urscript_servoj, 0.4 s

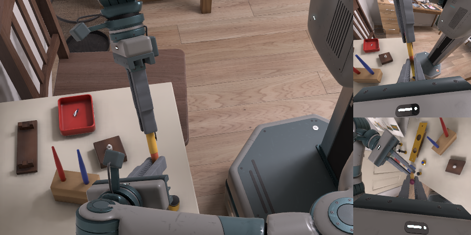R joints 95 7 -74 82 -75 70 -112, 594 209 1016, -5 62 -79, 13 -78 -62, 15. L joints 100 48 -103 71 153 -97 103, 593 261 958, -44 -70 -56, -90 32 30, 13. Torso joints 558. Base. Camera 681 789 1787, -15 -60 -79, -97 24 0
servoj([1.6658, 0.1150, -1.2969, 1.4334, -1.3099, 1.2265, -1.9528]) # right
rq_move(226) # right
servoj([1.7467, 0.8384, -1.7954, 1.2391, 2.6709, -1.6851, 1.8042]) # left
rq_move(230) # left
set_torso([0.558])
set_base([0.000, 0.000, 0.0000])

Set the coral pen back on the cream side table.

servoj([1.6672, 0.1160, -1.2962, 1.4342, -1.3083, 1.2283, -1.9519]) # right
rq_move(196) # right
servoj([1.7457, 0.8389, -1.7955, 1.2373, 2.6713, -1.6853, 1.8036]) # left
rq_move(255) # left
set_base([0.000, 0.000, 0.0001])
